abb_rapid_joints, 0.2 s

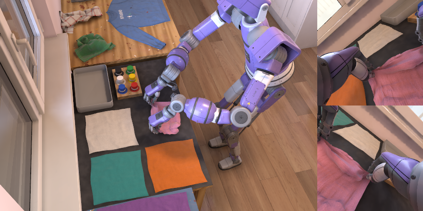R joints 65 15 -60 86 10 -77 60, 564 -13 25, 1 0 -100, 100 -6 1, 0, tips 16 45 124, 21 59 126, 5 59 125, -13 53 122. L joints 61 32 -45 87 27 -64 34, 597 171 36, 1 0 -100, -100 8 -1, 0, tips 15 -34 124, 21 -49 125, 3 -49 126, -13 -47 122. Torso joints 454. Base. Camera 840 1077 1392, -17 -60 -78, -96 28 -1
T_ROB_R: MoveAbsJ [65.3,14.6,-59.6,85.5,10.4,-77.3,60.3], vmax, fine, tool0;
T_ROB_R: g_MoveTo 0.0;
T_ROB_R: Set_thumb [16.5,44.9,123.5];
T_ROB_R: Set_index [21.4,58.8,125.6];
T_ROB_R: Set_middle [5.0,59.1,124.6];
T_ROB_R: Set_ring [-12.8,53.0,121.5];
T_ROB_L: MoveAbsJ [61.1,32.1,-44.7,87.0,26.9,-63.7,34.2], vmax, fine, tool0;
T_ROB_L: g_MoveTo 0.0;
T_ROB_L: Set_thumb [14.9,-34.1,123.9];
T_ROB_L: Set_index [21.0,-49.1,125.2];
T_ROB_L: Set_middle [2.7,-48.8,126.5];
T_ROB_L: Set_ring [-12.5,-46.6,121.9];
Set_torso [454.4];
Set_base [0.0,0.0,0.0];

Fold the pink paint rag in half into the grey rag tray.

T_ROB_R: MoveAbsJ [66.3,13.1,-59.3,80.8,11.0,-74.8,59.0], vmax, fine, tool0;
T_ROB_R: Set_thumb [21.4,83.7,98.4];
T_ROB_R: Set_index [20.0,33.8,112.9];
T_ROB_R: Set_middle [4.6,47.8,119.6];
T_ROB_R: Set_ring [-12.8,52.9,121.5];
T_ROB_L: MoveAbsJ [62.8,29.3,-45.3,80.3,27.2,-60.8,32.0], vmax, fine, tool0;
T_ROB_L: Set_thumb [21.0,-76.0,100.8];
T_ROB_L: Set_index [18.1,-22.8,110.2];
T_ROB_L: Set_middle [5.9,-33.9,117.4];
T_ROB_L: Set_ring [-12.5,-47.4,121.8];
Set_base [-0.1,0.0,0.0];
